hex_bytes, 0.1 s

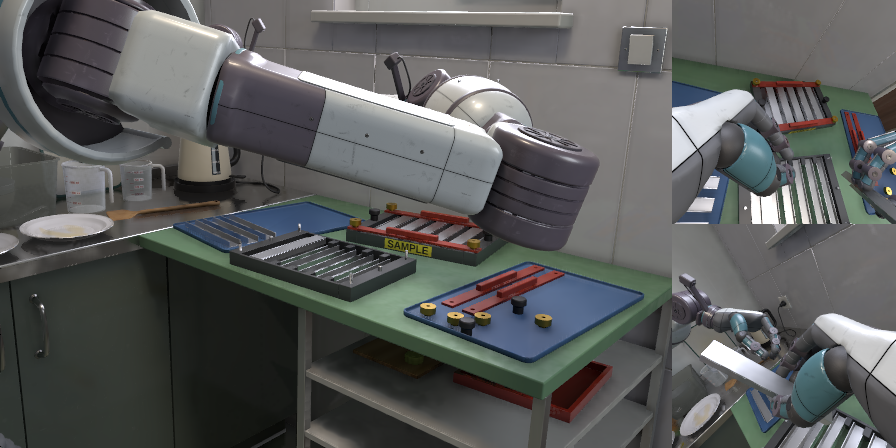R 1 205 1357, -84 50 20, 19 -8 98, 24, tips 21 36 153, 30 80 155, 6 81 154. L -72 218 1490, 39 62 -67, -59 -39 -71, 7, tips 22 -45 153, 30 -72 155, 6 -72 155. Base. Camera 477, 1 27 96, 100 -2 0

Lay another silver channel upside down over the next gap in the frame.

81081F81684E777739EB280080080080080080080080080076B7CA81182676A833F1E800800800800800800800800800800800800
